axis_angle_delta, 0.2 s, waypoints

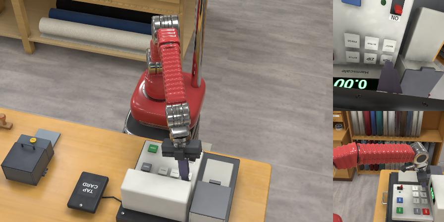R 667 268 162, 26 19 -95, -5 98 18, 0. Camera 1610 440 1541, -66 -17 -73, -26 97 1

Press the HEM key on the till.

position: 0.0 0.1 -0.7; gripper: 0.0
